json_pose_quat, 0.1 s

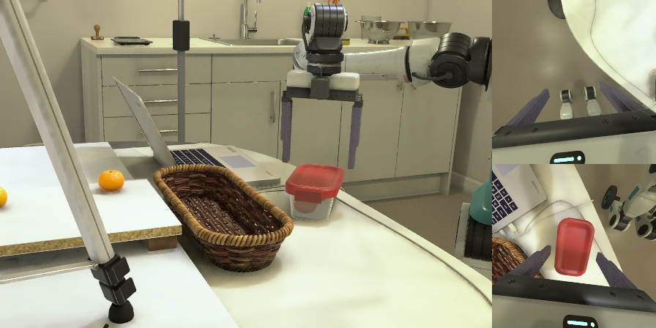R 301 -446 842, 1 0 -100, -13 99 0, 115. L 441 -1 998, 0 0 -100, 0 -100 0, 128. Camera 1368 -150 1135, -89 -37 -27, -39 92 3
{"right": {"position": [0.301, -0.446, 0.842], "rotation": [0.003, -0.066, 0.998, 0.002], "gripper": 0.115}, "left": {"position": [0.441, -0.001, 0.998], "rotation": [0.000, 1.000, 0.001, 0.000], "gripper": 0.128}}

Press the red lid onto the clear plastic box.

{"right": {"position": [0.297, -0.443, 0.874], "rotation": [0.002, -0.066, 0.998, 0.002]}}
